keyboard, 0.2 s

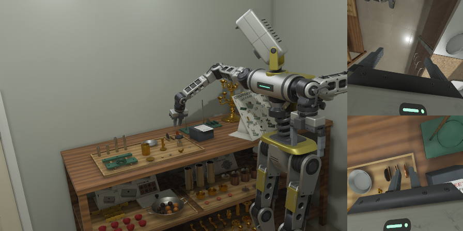R -35 672 2097, -18 91 38, 90 0 43, 22. L 420 475 1100, 0 100 0, 41 0 -91, 110. Base. Camera 774, -2 28 96, 100 9 0

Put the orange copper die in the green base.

R> a3 f3 s2 e1
